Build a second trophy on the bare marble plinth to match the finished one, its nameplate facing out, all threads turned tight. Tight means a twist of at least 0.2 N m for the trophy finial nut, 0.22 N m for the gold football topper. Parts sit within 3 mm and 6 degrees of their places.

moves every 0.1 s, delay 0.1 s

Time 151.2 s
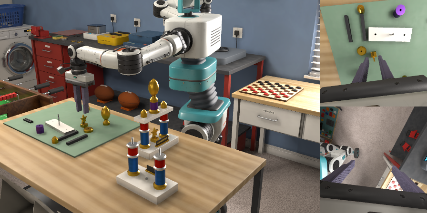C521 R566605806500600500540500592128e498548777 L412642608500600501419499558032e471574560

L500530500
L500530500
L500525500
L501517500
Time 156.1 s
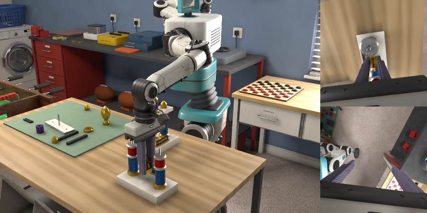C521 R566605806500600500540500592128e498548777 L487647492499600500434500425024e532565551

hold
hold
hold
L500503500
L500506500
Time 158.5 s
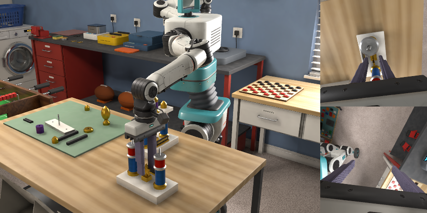C521 R566605806500600500540500592128e498548777 L487642492499600500434499425037e532563551

L486453515500500500530e503481504
L476464525e500483503
L468477533
L464491537501501500500
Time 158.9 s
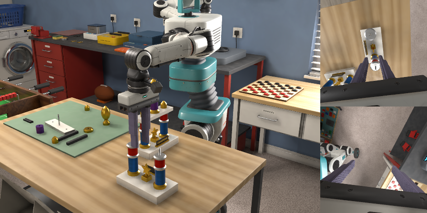C521 R566605806500600500540500592128e498548777 L481623498499600499434499425037e533554553

L463500539
L462504539
L462505539500501500500e488501497
L462506540
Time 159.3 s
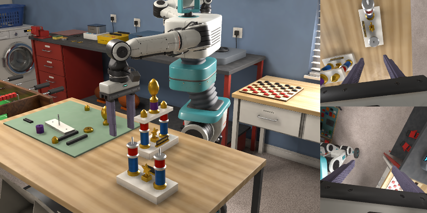C521 R566605806500600500540500592128e498548777 L465621515500600500433499425067e530551553

L462506540501501501500
L463506539
L463506539
L463505540500501500500e471507496
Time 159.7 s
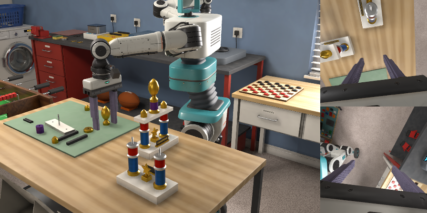C521 R566605806500600500540500592128e498548777 L448624533499600500432499426067e521551551

L464505540e469509497
L464506540e467511498
L464506540
L464506541501501500500
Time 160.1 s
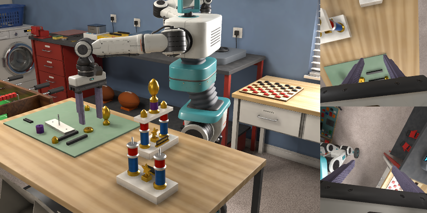C521 R566605806500600500540500592128e498548777 L432626550500600499432499427067e507555550

L464506541
L464506540500501501500
L465505541500501501500
L465505541
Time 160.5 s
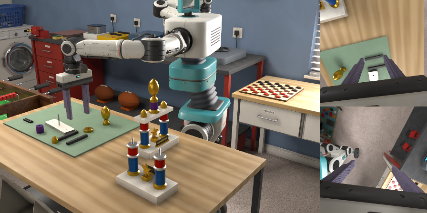C521 R566605806500600500540500592128e498548777 L416629568500600500431500428067e490562552

L465506541500501500500
L465506541
L465505541
L465505541
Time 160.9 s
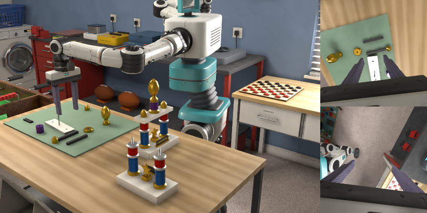C521 R566605806500600500540500592128e498548777 L401631587500600500430500428067e470573560

L467507539500501501500
L476512529
L486515516
L494510506
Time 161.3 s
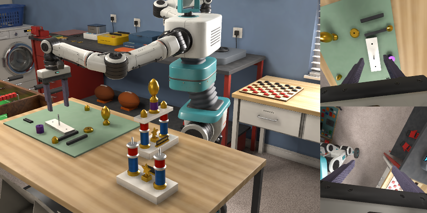C521 R566605806500600500540500592128e498548777 L388635603500600500430500429067e455581574

hold
hold
L500500500
L500502500
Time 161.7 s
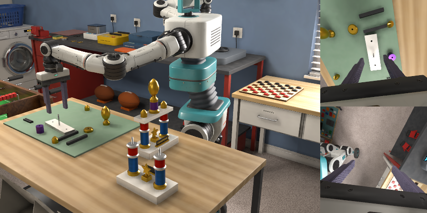C521 R566605806500600500540500592128e498548777 L386637604500600500430500429067e454582575

L500508500
L501516500
L501527500
L500535500
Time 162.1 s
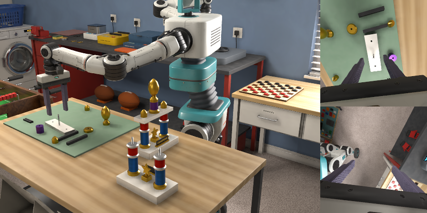C521 R566605806500600500540500592128e498548777 L386641605500600500430500429067e455583575

L500534500
L500528500e501505500
L500519500e500502500
L499510500
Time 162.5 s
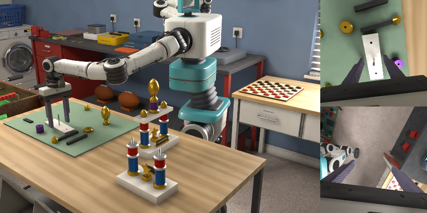C521 R566605806500600500540500592128e498548777 L386655605500600500429500429067e456586575

L500504500
L500501500
hold
L500500500500500500460
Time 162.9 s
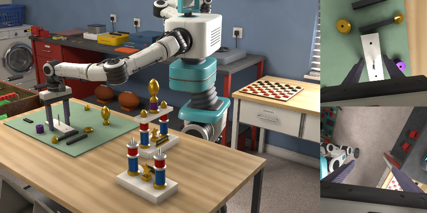C521 R566605806500600500540500592128e498548777 L386658605500600500430500429067e456587575

L500500500500500500460
L500500500500500500460
hold
L500500500500500500460
L500500500500500500490
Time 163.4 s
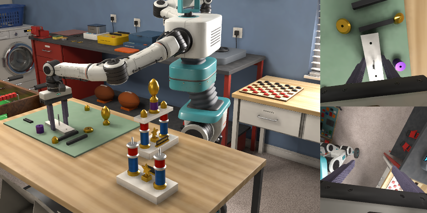C521 R566605806500600500540500592128e498548777 L386658605499600500430500429052e456587575

L500500500500500500490
L500500500500500500490
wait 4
L500488500
L501476498
L504464488
L510461476
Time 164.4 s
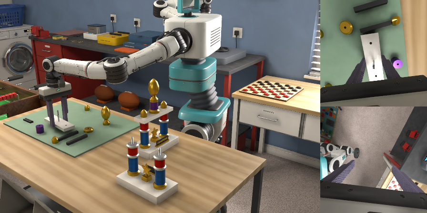C521 R566605806500600500540500592128e498548777 L387651604500600500429500429052e456585574

L514468464500499500500
L518480455
L519486451
L519487451
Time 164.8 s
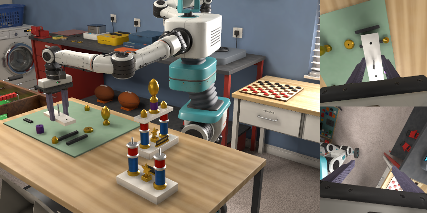C521 R566605806500600500540500592128e498548777 L393639587499600500430499428052e464578566

L519487452500499500500
L520487452
L520486452
L521487452
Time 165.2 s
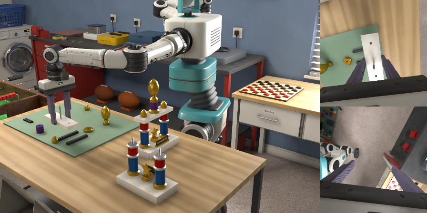C521 R566605806500600500540500592128e498548777 L402634565499600500431500428052e475571557

L523487453499499499500
L526486454
L528486456
L530485457500499500500e526486494
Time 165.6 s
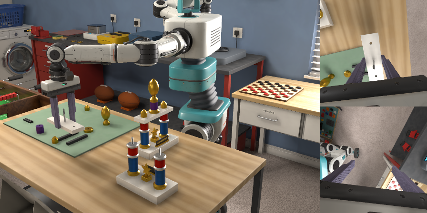C521 R566605806500600500540500592128e498548777 L412629545500600500431500428052e486564553

L533485460e526489494
L535486462
L537486464499499500500
L540485466
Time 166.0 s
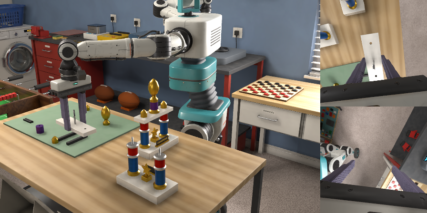C521 R566605806500600500540500592128e498548777 L427623527499600500432500427052e497558551

L542485468
L543486471
L545486473500499499500
L546486475e527496502
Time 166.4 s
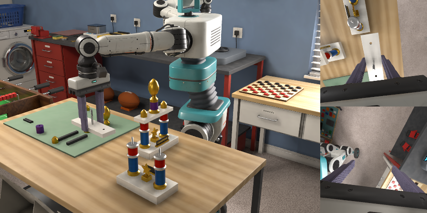C521 R566605806500600500540500592128e498548777 L445617513499600499432499427052e510553550

L546485476500499500500
L547486477
L547486477
L547487478
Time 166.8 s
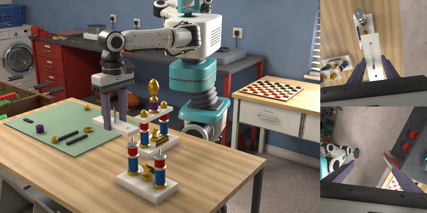C521 R566605806500600500540500592128e498548777 L465611502499600500433499426052e522551551

L546492478500499499500
L543500479
L530513485
L515523492
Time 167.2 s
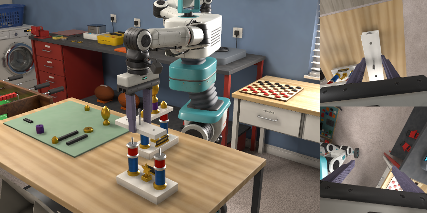C521 R566605806500600500540500592128e498548777 L485610493499600500434500425052e529550553

L504520498
L500510500
L500502501
hold
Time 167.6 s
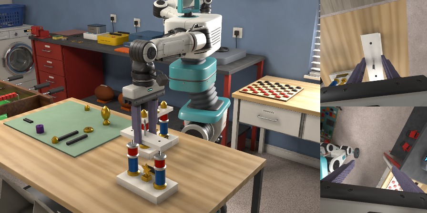C521 R566605806500600500540500592128e498548777 L487618492500600500434500425052e532553553

hold
L500499500500500501500
hold
hold
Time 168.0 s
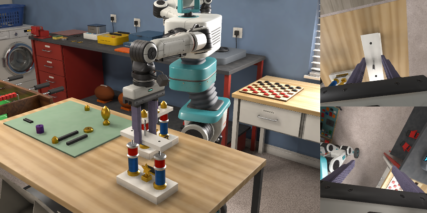C521 R566605806500600500540500592128e498548777 L487618492499600500434499425052e532553553

L499501501
L499504501e501506499
L500506500
L500506500
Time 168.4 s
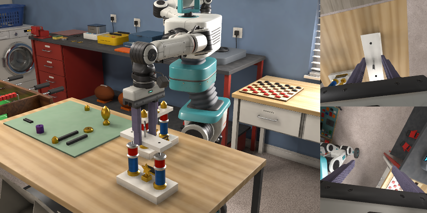C521 R566605806500600500540500592128e498548777 L487619492499600500434499425052e532555552

L500504501
hold
hold
hold
L500505500
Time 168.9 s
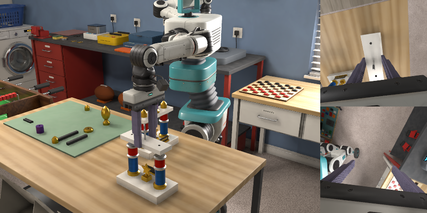C521 R566605806500600500540500592128e498548777 L487621492499600500434499425052e533556552

L500510500
L500510500
L500508500500500500512
hold
